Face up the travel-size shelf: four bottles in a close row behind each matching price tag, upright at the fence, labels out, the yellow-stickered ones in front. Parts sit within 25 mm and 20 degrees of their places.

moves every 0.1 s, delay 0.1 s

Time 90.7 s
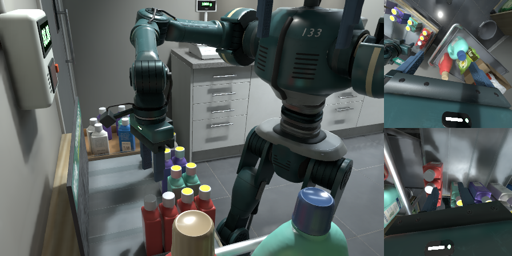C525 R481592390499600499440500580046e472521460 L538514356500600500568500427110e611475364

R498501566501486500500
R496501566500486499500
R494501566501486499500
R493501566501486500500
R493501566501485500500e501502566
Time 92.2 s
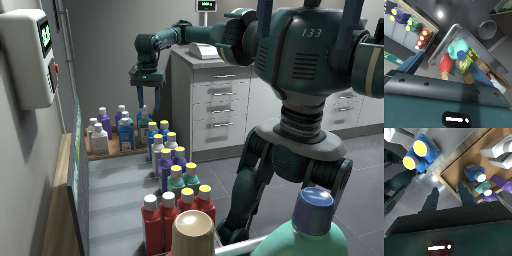C525 R463594495500600499401500511046e491537563 L539514356500600500568500427110e611475364

R483514549501486500500
R488511536502489500500
R491507524501493500500
R494504516
R496503509
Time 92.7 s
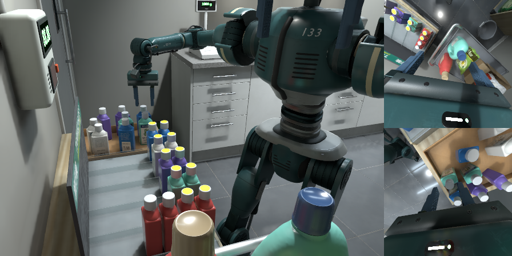C525 R456599514500600499400500492046e506543571 L539514356500600500568500427110e611475364

R498501504
R500500501
hold
hold
hold
R500517500e499502499
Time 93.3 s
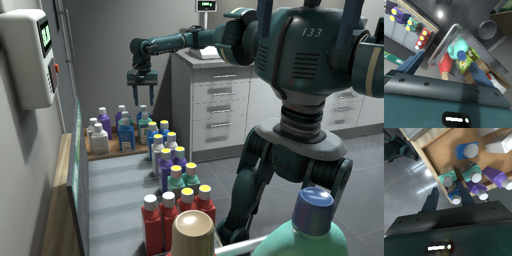C525 R455600517500600500400500492046e507543572 L539514356500600500568500427110e611475364

R500532500500500500492e497502498
R499529500e497499499
R499520500e498501499
R500510500e498499499
R500503500e500499500
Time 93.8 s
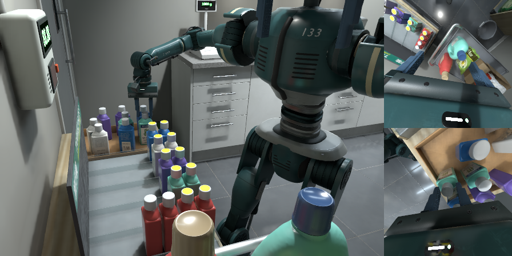C525 R455612517500600500400500492038e506544571 L539514356500600500568499427110e611475364

hold
R500500500500500501478
hold
hold
hold
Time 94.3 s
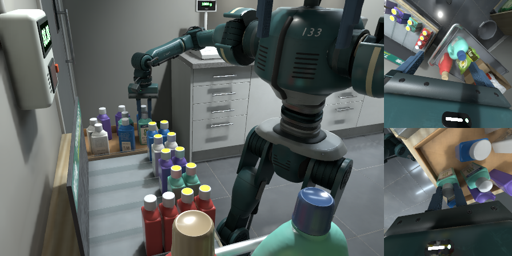C525 R455612517499600500400499492026e506544571 L539514356500600500568499427110e611475364

R500496500
R500476500
R501458500e504502501
R501469500e502503500
R500488500
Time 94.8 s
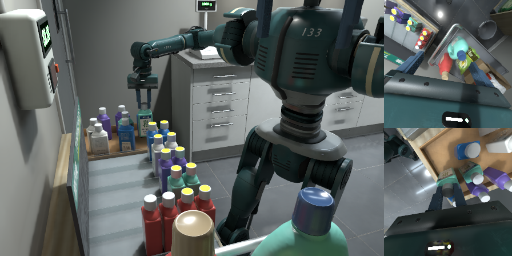C525 R455601517499600500400499492025e507544572 L539514356500600500568500427110e611475364

hold
hold
R500480500500494500500
R499459498500487500500e495499498
R497450490500482500500e484497493
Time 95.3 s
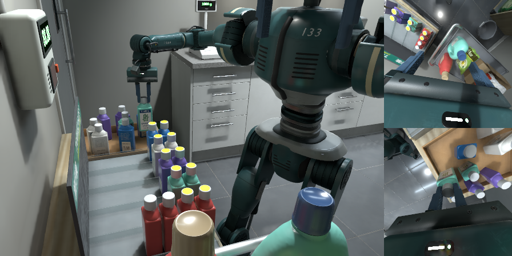C525 R455594517499600500401499485025e508544572 L538514356500600500568499427110e611475364

R493451480500479500500e473491488
R489463464501478500500e461483481
R487477450501478500500
R491490442500478500500
R495499439499478500500
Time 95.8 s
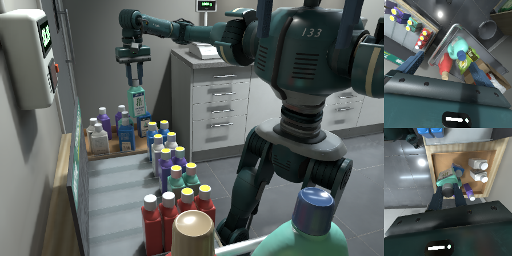C525 R450575499499600501415500448025e491537563 L538514356500600500568499427110e611475364

R500506439500478500500
R504509438500478500500
R506511438499478500500e470480456
R508511439499478500500
R510510440499478501500
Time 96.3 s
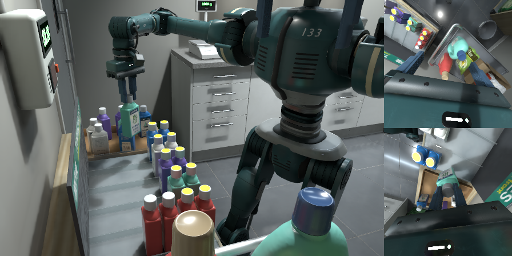C525 R452579465500600501444501417025e471525541 L538514356500600500568499427110e611475364

R513511440499478500500
R515510440499477500500
R517510441500477500500
R519511442500478501500
R520511442499479500500e498500444
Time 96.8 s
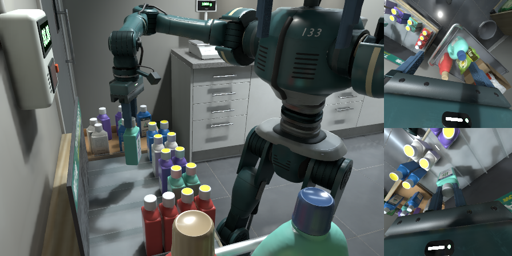C525 R461585432500600501484501401025e461521510 L538514356500600500568499427110e611475364

R523510443499479500500e503500443
R525510446499481500500e507503445
R530512450499487500500
R532514458
R527520474499499501500
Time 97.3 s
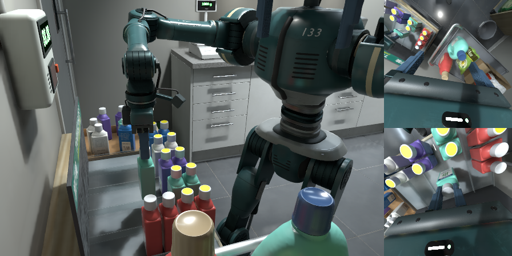C525 R474591405501600500515500401025e464522479 L538514356500600500568499427110e611475364

R519524490
R511523499500500500500
R505515501
R502507501
R500502501
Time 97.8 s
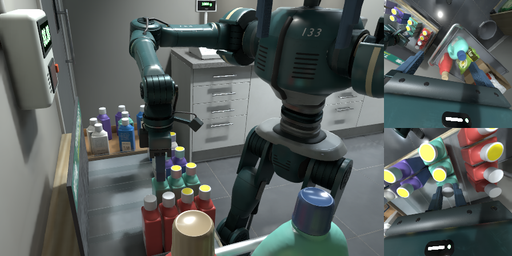C525 R484602399500600500516500401025e466528470 L538514356500600500568499427110e611475364

hold
hold
R500500500500500500510
hold
hold
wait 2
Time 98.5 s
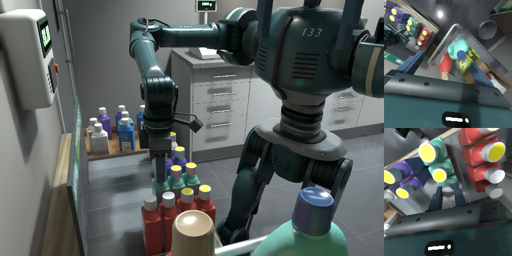C525 R484603399500600500516500401025e466528470 L539514356500600500568500427110e611475364

hold
hold
hold
R500497500500500500511
R499483502500501500500
R497470507500503500500
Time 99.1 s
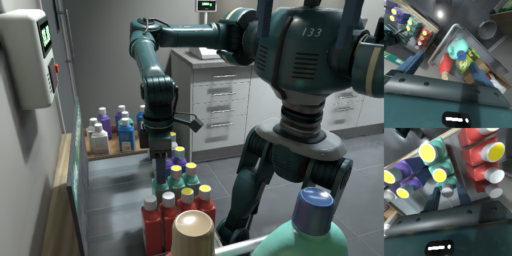C525 R484602399500600500516500401044e466528470 L539514356500600500568500427110e611475364

R492474520500508500500
R486486535500513500500
R481495548500516500500e489491548
R478499556500517500500
R477500558500517499500
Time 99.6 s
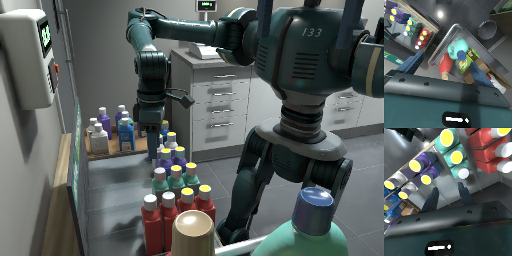C525 R478592413500600499498499400046e462521486 L538514356500600500568500427110e611475364

R477500559501517499500
R477500558501517500500
R477501558501517500500
R477501558500517500500
R477500559500517500500e520507556
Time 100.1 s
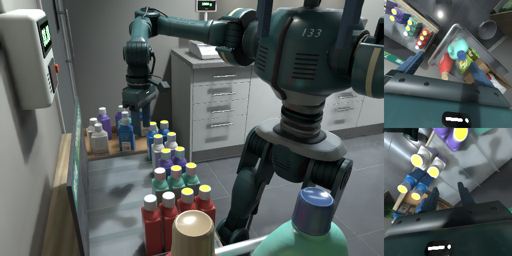C525 R465592445500600499466500406046e463524520 L539514356500600500568500427110e611475364

R477500559501517500500
R478501557501517500500
R477504557501517500500
R476508558501517500500
R478511557500517500500
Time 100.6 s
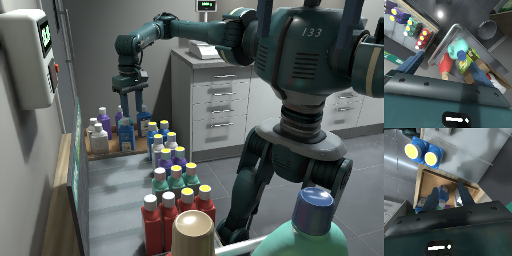C525 R452592477500600499437499422046e476530548 L539514356500600500568500427110e611475364

R478511556500517500500
R479511554501516500500
R480511550501516500500
R484508538500515500500e515508510
R490505526500512500500
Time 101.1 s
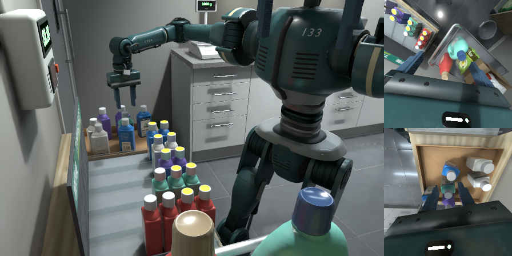C525 R439598507500600500416500446046e490535562 L539514356500600500568500427110e611475364

R493503517
R495503512
R497501506
hold
hold
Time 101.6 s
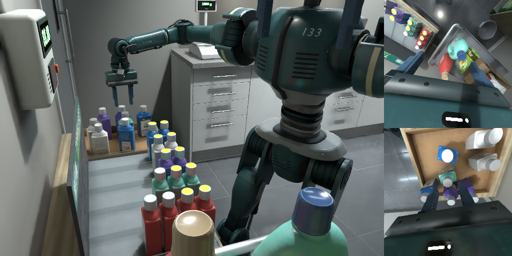C525 R435600516500600500411500455046e493537564 L539514356500600500568500427110e611475364

hold
hold
hold
R501500499
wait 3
R500517500
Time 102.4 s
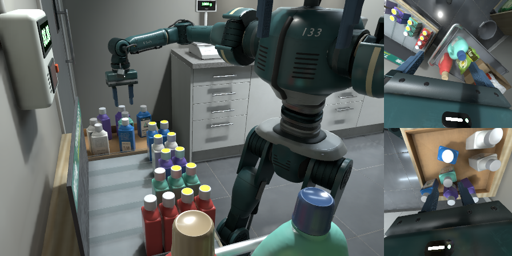C525 R436600516500600500411500455046e493537564 L539514356500600500568500427110e611475364

R500532500500501500492
R500530500
R499520500
R500510500
hold
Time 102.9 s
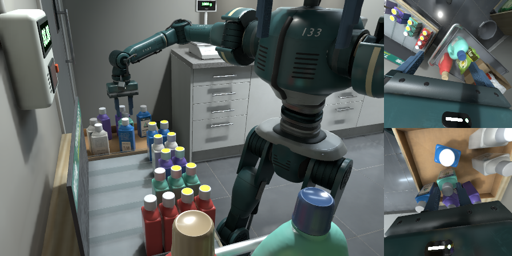C525 R436612516500600500410500456038e491536563 L538514356500600500568499427110e611475364

R500500500
R500500500500500500478
hold
hold
hold
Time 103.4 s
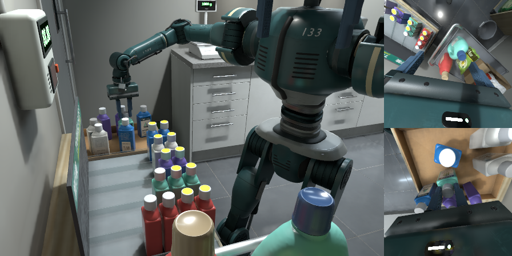C525 R436612516500600500410500456027e491536563 L539514356500600500568500427110e611475364

R500496500
R500476500
R499458499
R500469500
R501488500
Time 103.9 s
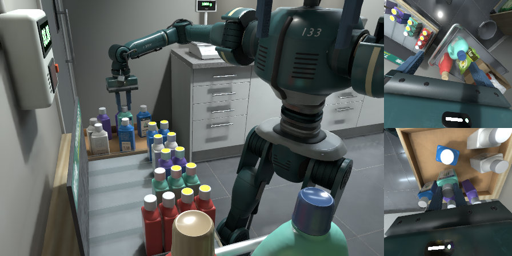C525 R436603516500600500410500456026e493536564 L538514356500600500568499427110e611475364

hold
hold
R500478500500494500500e502504501
R499456499500489500500e500503500
R499446494500485500500e496501497
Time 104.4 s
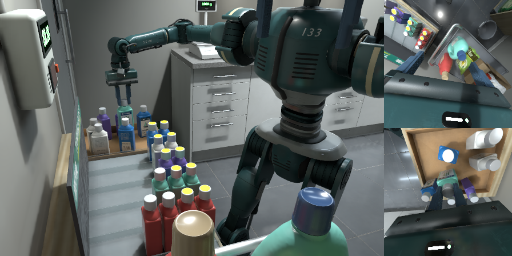C525 R436597516500600500412500453026e493537565 L538514356500600500568499427110e611475364

R498448487500482500500
R496463470500481500500
R497482453501481500500
R500494442501481501500
R503498436500481501500
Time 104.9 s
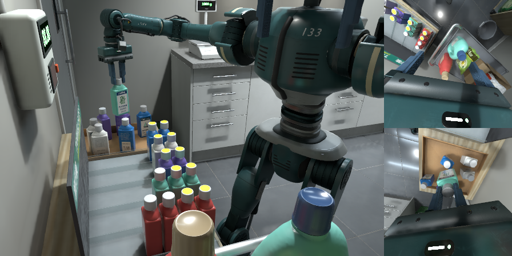C525 R434575504500600501432500427026e485533558 L539514356500600500568499427110e611475364

R507503436499481500500
R509507436499481500500
R512510437500481500500
R513511437500482500500e477487454
R515511438499482500500
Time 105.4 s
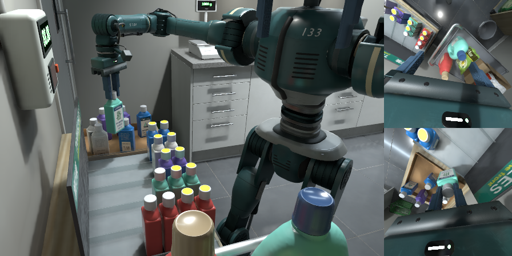C525 R439578469500600501463501407026e469525537 L538514356500600500568499427110e611475364

R516510438499481500500
R518510439499481500500
R519510440500481500500
R521511440500481500500
R522511440499482500500
